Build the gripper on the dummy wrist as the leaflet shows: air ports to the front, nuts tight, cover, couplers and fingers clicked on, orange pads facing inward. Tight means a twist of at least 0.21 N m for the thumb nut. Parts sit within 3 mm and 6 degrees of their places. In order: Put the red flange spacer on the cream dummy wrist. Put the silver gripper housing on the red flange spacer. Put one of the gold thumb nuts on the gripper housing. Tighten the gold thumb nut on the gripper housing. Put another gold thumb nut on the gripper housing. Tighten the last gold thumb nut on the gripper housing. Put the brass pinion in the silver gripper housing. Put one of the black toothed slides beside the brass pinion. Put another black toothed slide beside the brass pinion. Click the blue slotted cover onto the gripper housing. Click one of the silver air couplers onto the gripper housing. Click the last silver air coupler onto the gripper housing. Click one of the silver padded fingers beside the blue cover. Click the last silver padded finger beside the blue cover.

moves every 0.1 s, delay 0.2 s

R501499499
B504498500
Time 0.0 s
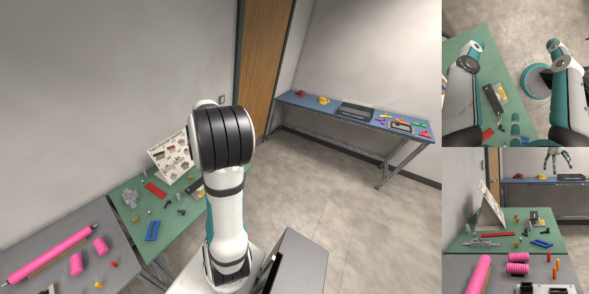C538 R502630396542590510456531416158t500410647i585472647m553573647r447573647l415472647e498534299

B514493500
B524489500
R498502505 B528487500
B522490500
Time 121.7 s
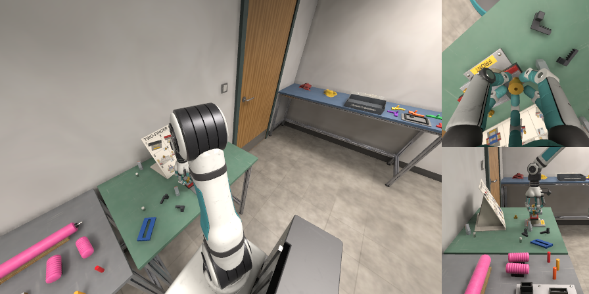C538 R452663383500600500412500547033t500476647i523493646m514520647r485520646l477492647e488538311

R501499500500447500500
R501499499500447500500
R501499499500447500500
R501499500500447500500
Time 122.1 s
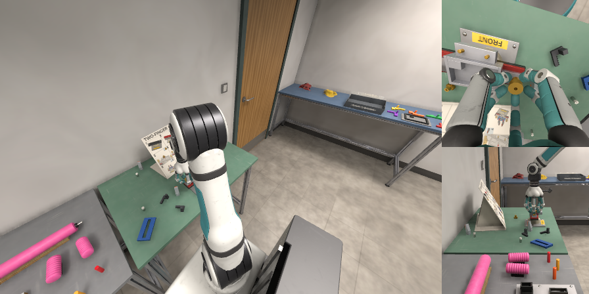C538 R451663383500600500405500470033t500476647i523493646m514520647r485520646l477492647e488538311

R501500500500448500500
R501500499500461500500
R501499499500482501500
hold
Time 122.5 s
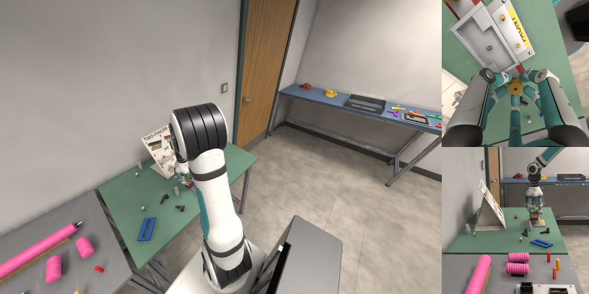C538 R451663383500600500456500410033t500476647i523493646m514520647r485520646l477492647e488538311

hold
Rt500501500
R501499500500502500500t500504500i497501500m498497500r502497500l503501500
R501499500500504500500t500505500i496501500m497496500r503497500l504502500
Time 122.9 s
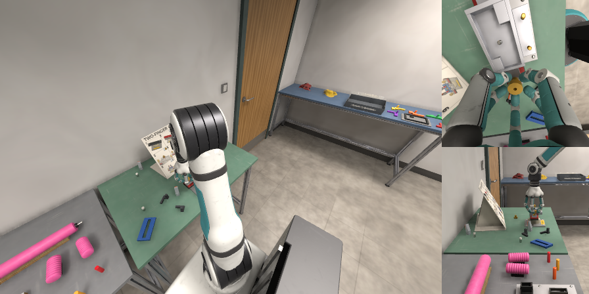C538 R451663383500600500460500409033t500476647i523493646m514520647r485520646l477492647e488538311

R501500499500508500500t500505500i496501500m497496500r503496500l505502500
R501500499500514500500t500504500i495501500m497495500r503496500l505502500
R501499499500529500500t500501500i497501500m499499500r500499500l501500500
R501500499500545500500t500505497i495502497m496495496r503495497l506502496
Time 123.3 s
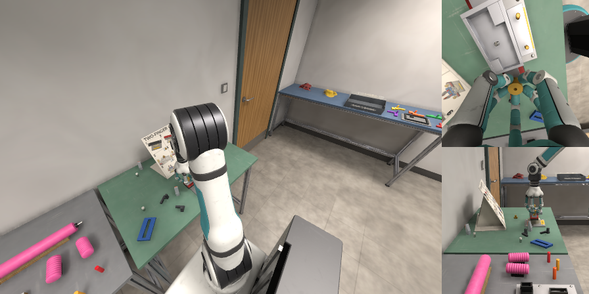C538 R451663383500600500444500417025t500480648i519494647m513516648r488517647l480494648e488538311

R501500500500552500500t500508495i491503494m492491493r506491494l511503493
R501500500500553500500t500511494i488504493m490488492r508488492l515504492
R501499500500553500500t500510495l514503493
R501498500500553500500
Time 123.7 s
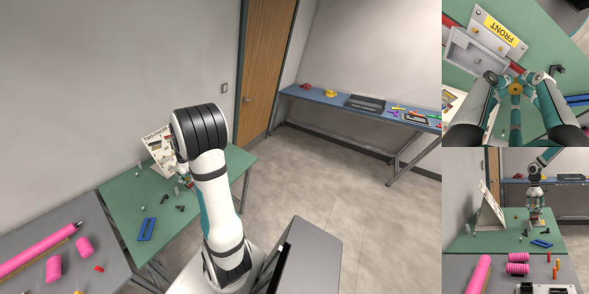C538 R452663383500600500405500470023t500482646i518494646m512516646r489516646l481494646e488538311

R501498500500553500500r506489494l513503494
R501499500500553500500i489505494
R501499500500553500500
R501498500500553500500
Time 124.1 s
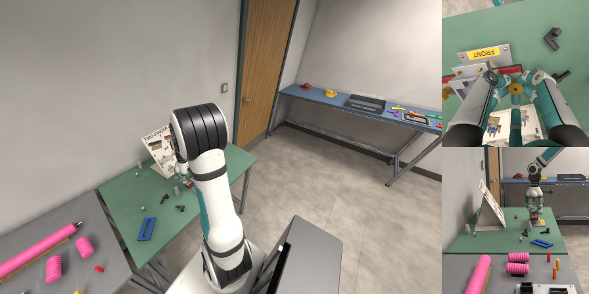C538 R452663383500600500412500547022t500482646i518494646m512516647r489516646l482494646e488538311

R501498500500553500500
R501499500500553500500
R501499500500553500500
R501498500500553500500
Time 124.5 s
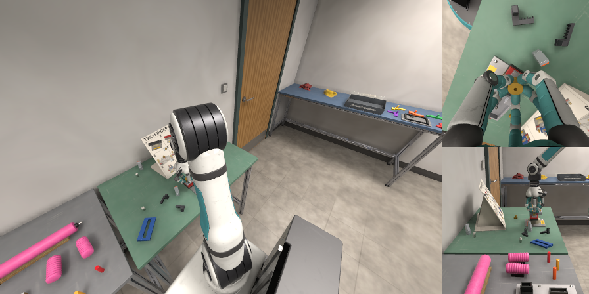C538 R451663383500600500472500596022t500481646i518494646m512516647r489516646l482494646e488538312

R501498500500553500500
R502499500501553500500
R502498500501553500500
R502498500500553501500m491490493r505489494l513504493
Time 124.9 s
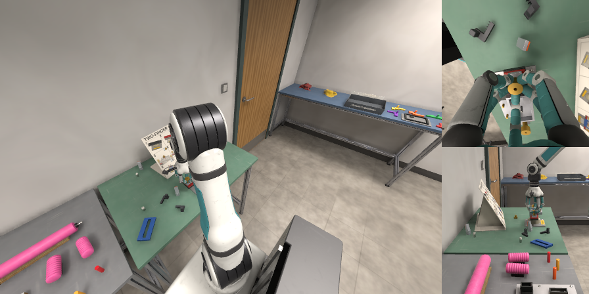C538 R451663383500600500549500587022t500481647i518494646m512515646r489516646l482493646e488538312

R502499500500553501500
R502498500500552500500
R501498500500552499500
R501498499500553500500
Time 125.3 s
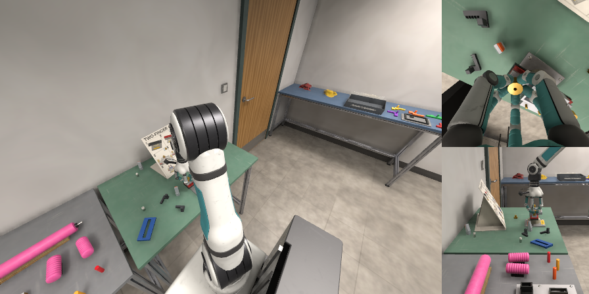C538 R451663383500600500596500527022t500481647i518494646m511515646r489516646l482493646e488538312

R502498499501553500500
R502498499500553500500
R501498499500552500500
R501498499500535500500
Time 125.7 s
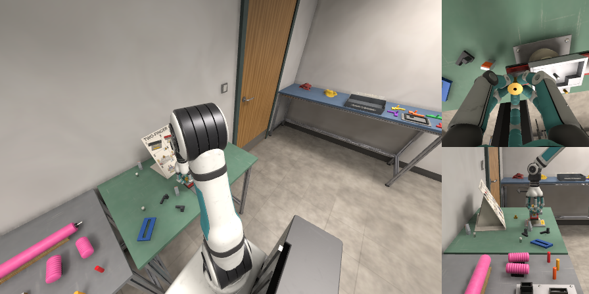C538 R452663383500600500581500442022t500481647i518494646m511516646r488515646l482493647e488538311

R501498499500514500500
Rt500509496i492504496m493491494r505491495l511505494
Rt500507496i494504497m494493495r503493496l509504495
Rt500506497i495503497m495494496r503494497l508503496
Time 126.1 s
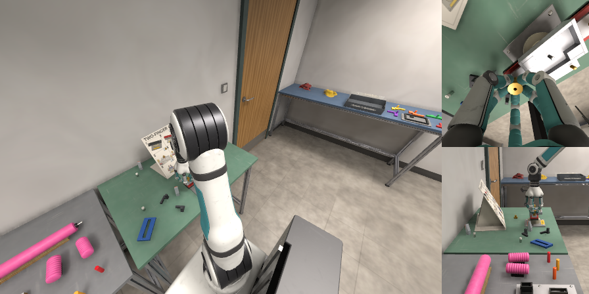C538 R451663383500600500566500425023t500481647i518494646m511516646r488516646l481494647e488538311

R501498500500499500500t500503499i497501499m498497499r501497499l504501499
R501498499500497500500t500500501i499500500m500499500r500499500l500499500
R501499499500493500500t500499500i500499500m500500499r500500499
R501499499500488500500i501500499m500500499r500500499l500500499
R501499500500473500500t500499499i501500499m500501499r500501499l499500499
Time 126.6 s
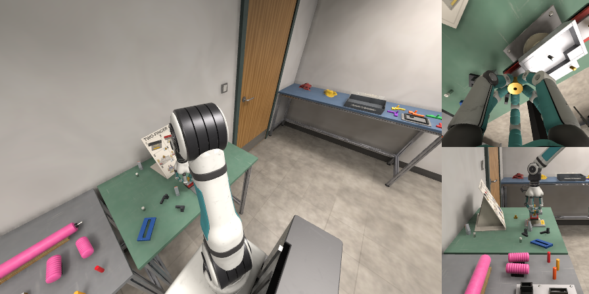C538 R451663383500600500570500429025t500479648i519493647m512517647r487516647l480492647e488538311

R501499500500457500500t500498499i502499499m501502500r499502500l498500499
R501499499500450500500t500497499i503499500m502503500r498503500l496500500
R501499499500448500500m502502500l497500500
R501499499500447500500r499501500
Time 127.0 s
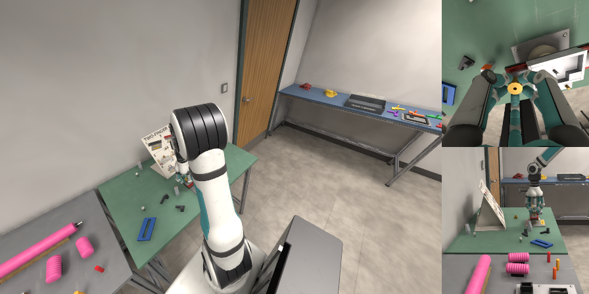C538 R451663383500600500597500477029t500477646i521493646m513518646r486518646l478492646e488538311

R501500500500447500500
R501500500500447500500
R501499500500447501500
R501499499500447501500
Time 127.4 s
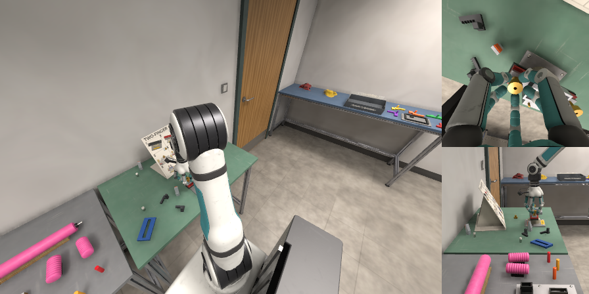C538 R451663383500600500585500553032t500476646i523493646m514519646r485519646l477492646e488538311

R501499499500447500500
R501499500500447500500
R501499500500448500500
R501499500500448500500
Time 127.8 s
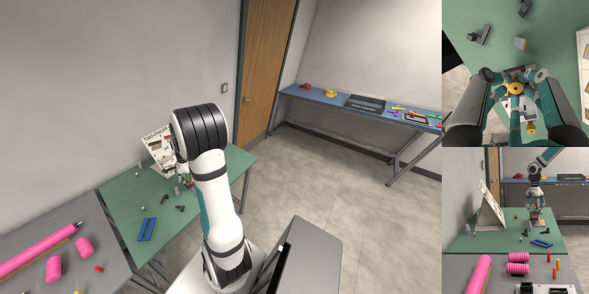C538 R451663383500600500521500598032t500476646i523493646m514519646r485519646l477492646e488538311

R500499499500447500500r500501500
R501500499500447500500
R501500499500447500500
R501499500500447500500
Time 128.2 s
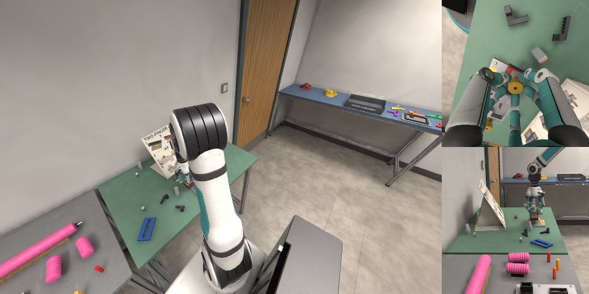C538 R451663383500600500445500584033t500476646i523493646m514519646r485520646l477492646e488538311

R501499500500447500500
R501499500500447500500
R501499499500448500500
R501499499500448500500
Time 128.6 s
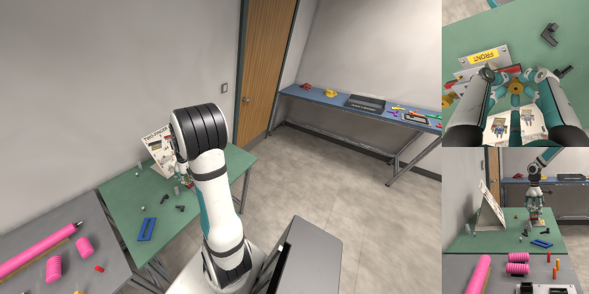C538 R452663383500600500402500519033t500476646i523493646m514519646r485520646l477492646e488538311

R501499499500447500500
R500499500500447500500
R500499500500447500500
R501500499500447500500
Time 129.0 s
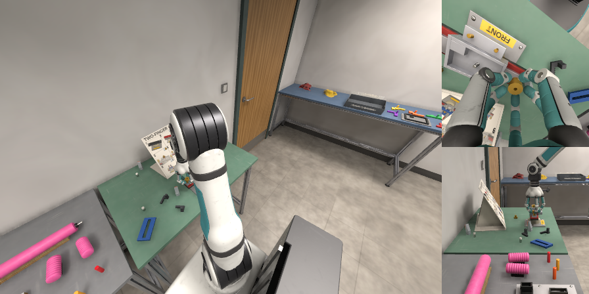C538 R451663383500600500417500444033t500476646i523493646m514519646r485520646l477492646e488538311

R501500499500461500500
R501499500500482500500
hold
hold
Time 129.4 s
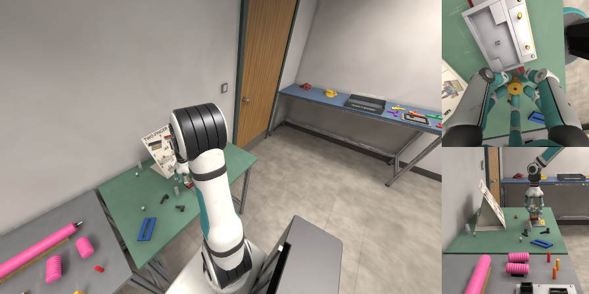C538 R451663383501600500460500409033t500476646i523493646m514519646r485520646l477492646e488538312

Ri501500500
R501499499500502501500t500503500i498501500m498498500r502498500l503501500
R501499499500504501500t500504500i497501500m498497500r502497500l504502500
R501499499500508500500m498497500l504502500
R501499500500515500500t500504500i496501500m497496500r502497500l505502500
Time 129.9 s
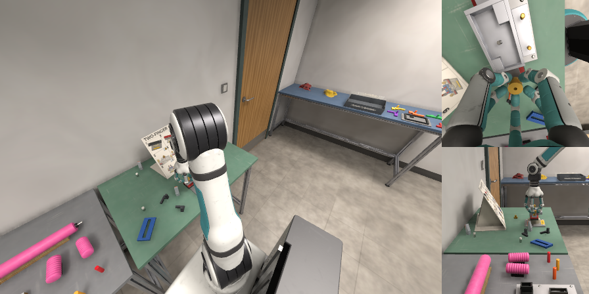C538 R451663383500600500457500410029t500478646i522493646m513518646r486519646l478493647e488538311

R501500500500530500500t500504500r502497500l505501500
R501500499500544500500t500499500i496501500m500501500r501499500l500499500
R501500499500551500500t500502499i498501499m497497498r502498499l504501498
R501500499500553500500t500506497i493503496m494493495r505493496l509502495
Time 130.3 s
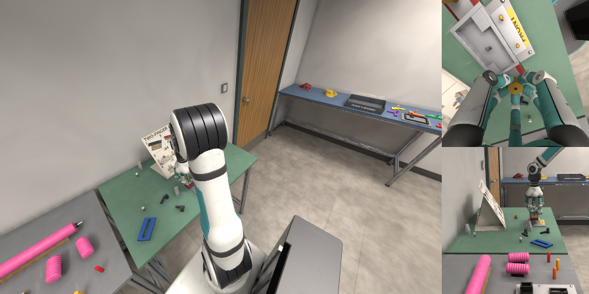C538 R451663383500600500424500435025t500480647i519494647m513516647r488517647l481494647e488538311

R501500500500553500500t500510495i489504493m491489493r507489493l514504492
R501500500500553500500t500510495i489505493m491488492r507488493l515504492
R500499500500553500500m491489493
R500499499500553500500r506489494l514503493
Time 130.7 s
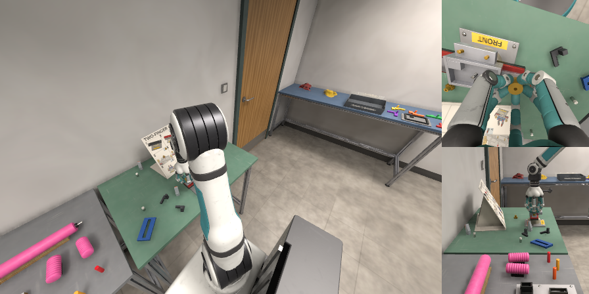C538 R452663383500600500400500509023t500481646i518494645m512515646r489516646l482495646e488538311

R501499500500553500500m490490493
R501499500500553500500
R501499500500553500500
R501499500500553500500
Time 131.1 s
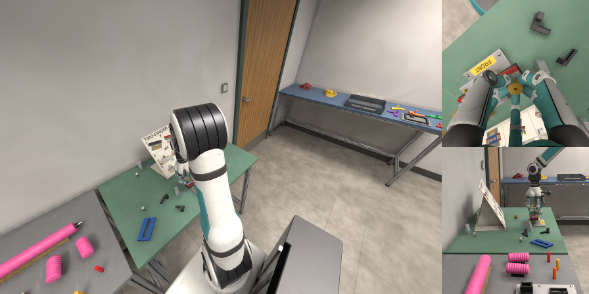C538 R451663383500600500437500578023t500481646i518494645m512515646r489516646l482495646e488538312

R501499500500553500500
R501499500500553500500
R501499500500553500500
R501499500500553500500
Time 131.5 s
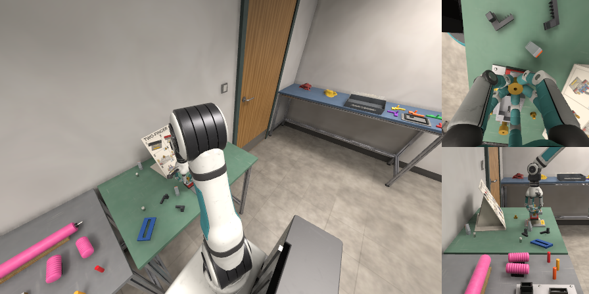C538 R451663383500600500511500599023t500481646i518494645m512515646r488516646l482495646e488538312

R501499500500553500500
R502499500500553500500
R502499500500553500500
R502499499501553500500
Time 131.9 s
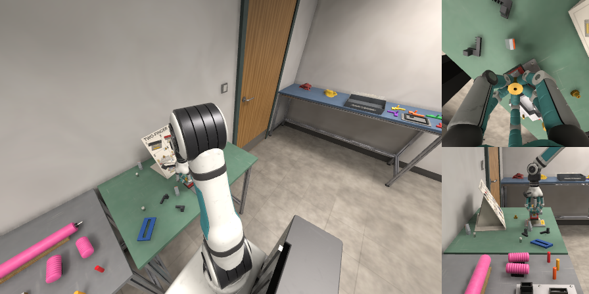C538 R451663383500600499579500562023t500481646i518494645m512515646r488516646l482495646e488538312

R502499499501553500500
R501499499500553500500
R501499499499553500500
R502499499500553500500
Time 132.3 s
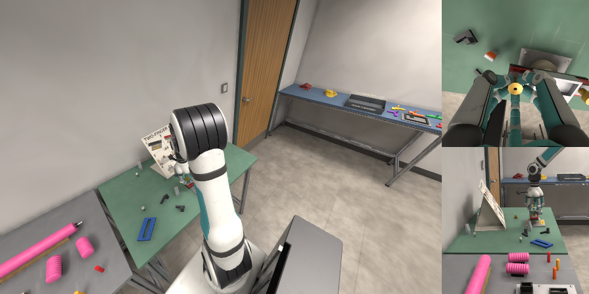C538 R451663383500600500599500487023t500481646i518494645m512515646r488516646l482495646e488538311

R502499499500551500500
R501499499500535500500
hold
hold
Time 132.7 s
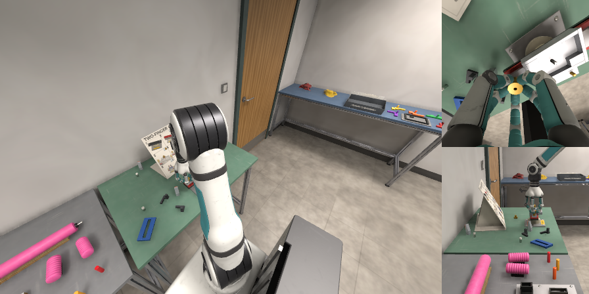C538 R451663383499600500568500427023t500481646i518494645m512515646r488516646l482494646e488538311

R501499499500500500500
Rt500508496i491504496m492492495r506491495l512503494
R501499499500499500500t500503498i496502498m497497498r503496498l505501498
R501499499500497500500t500499500i501500500m500501500r499500500l499500500
R501499499500493500500
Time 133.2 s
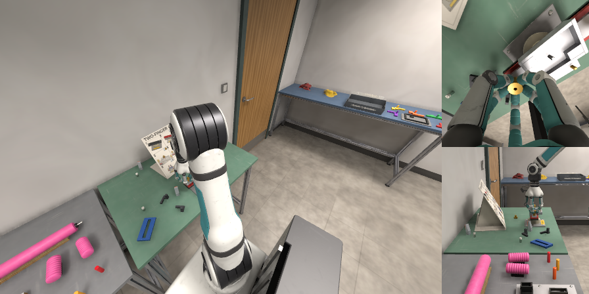C538 R451663383499600500567500426023t500481646i518494646m512515646r488516646l482494646e488538311

R501499499500488500500m500501500r499501500
R501500499500474500500t500499500i500500499m501500500l499500500
R501500499500458500500t500498500i502499500m502502500r499502500l498500500
R501499500500449500500
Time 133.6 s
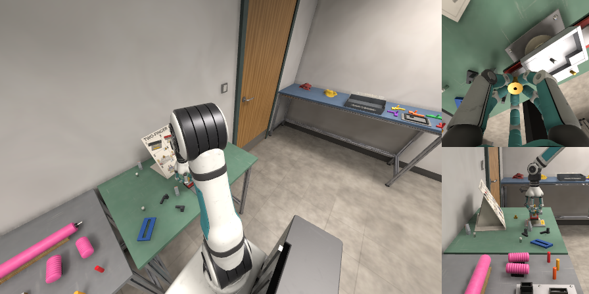C538 R451663383500600500582500442027t500479647i520494646m512517646r487517646l480494647e488538312

R501499500500447500500i501499500r500501500
R501499500500447500500t500499500l498499500
R501499499500447500500t500499500i501500500m500501500r500501500
R501499499500447501500t500499500i501500501
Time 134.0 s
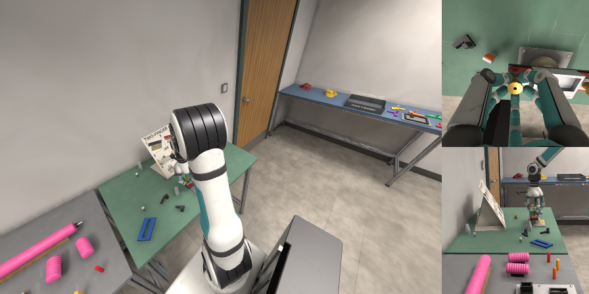C538 R451663383500600500599500516030t500477647i521493646m514519646r486518646l478494647e488538312

R501499500500447501500t500499500m500501500
R501499500500448500500i501500501
R500499500500448500500
R500500499500447500500r500501500
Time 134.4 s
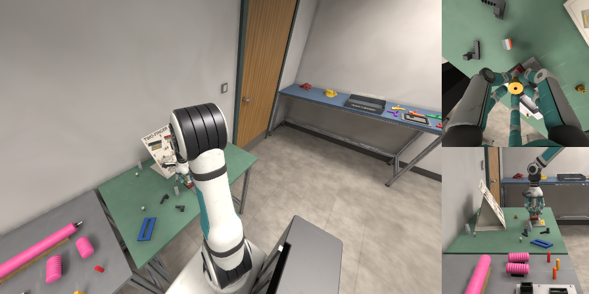C538 R451663383500600500558500582032t500476647i523493647m514519646r486519646l477493647e488538311

R501500499500447500500
R501499499500447500500
R501499500500447500500
R501499500500447500500
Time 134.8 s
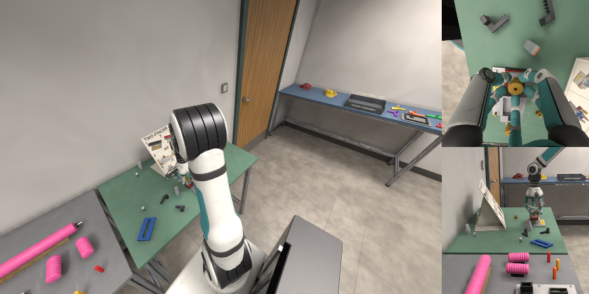C538 R451663383500600500482500598032t500476647i523493647m514520646r486520646l477493647e488538311

R501499500500447500500
R501499499500447500500
R501499499500448500500
R501499500500448500500
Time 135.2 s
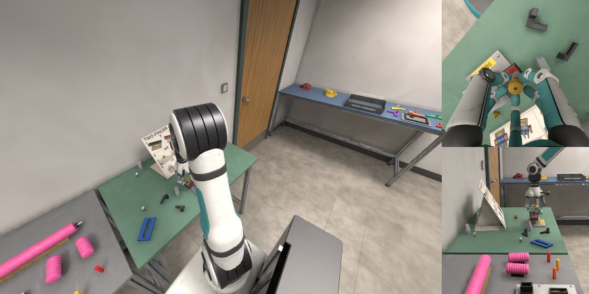C538 R451663383500600500417500556033t500476647i523493647m514520646r486520646l477493647e488538311

R501499500500447500500
R501500499500447500500
R501500499500447500500
R501499500500447500500
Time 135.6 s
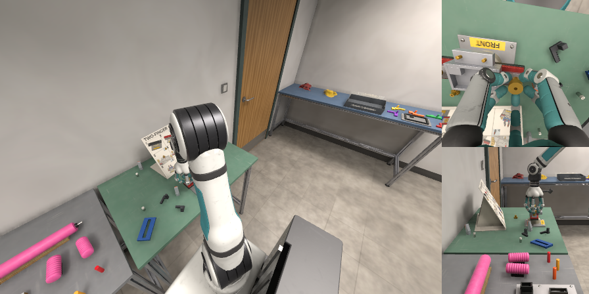C538 R451663383500600500402500480033t500476647i523493647m514520646r486520646l477493647e488538311

R501499500500447500500
R501499499500448500500
R501499499500461500500
R500499499500482500500
